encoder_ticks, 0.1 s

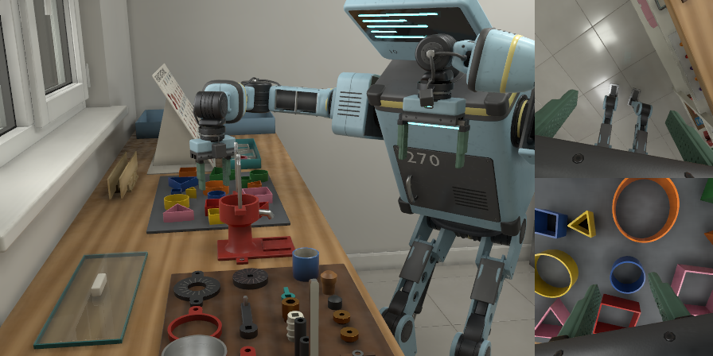R joints -46 105 82 100 93 -93 133, 477 -467 912, 0 -1 -100, -95 31 -1, 60. L joints 145 30 -86 109 115 -98 82, 421 99 1051, 0 0 -100, 0 -100 0, 110. Torso joints 348. Base. Camera 1476 542 1328, -74 -61 -28, -63 77 -2
1522,3238,2979,3187,3111,986,3559,60,3697,2393,1073,3293,3356,932,2978,110,348,0,0,2048

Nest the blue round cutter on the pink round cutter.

1520,3236,2977,3190,3109,991,3561,60,3697,2393,1073,3293,3356,932,2978,110,348,0,0,2048
